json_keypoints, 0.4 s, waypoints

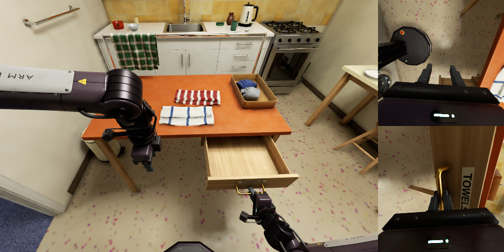R 383 -280 728, 83 0 -56, 56 3 83, 10. L 397 125 971, 0 0 -100, 100 0 0, 45. Base. Head 0 46. Camera 138 -3 1411, 69 0 -72, 0 -100 0
{"right": {"points": [284.0, -280.6, 796.1, 374.8, -280.8, 716.2, 391.5, -280.0, 740.7]}, "left": {"points": [397.3, 125.1, 1091.2, 430.1, 125.0, 971.2, 364.6, 124.7, 971.2]}, "base": [0.0, 0.0, 0.000], "head": [0.000, 0.800]}

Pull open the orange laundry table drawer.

{"right": {"points": [268.3, -279.0, 798.7, 361.4, -277.8, 722.4, 372.8, -277.3, 738.8]}, "left": {"points": [396.7, 125.4, 1091.5, 429.4, 125.3, 971.5, 363.9, 125.0, 971.5]}, "base": [0.1, 0.0, 0.000]}
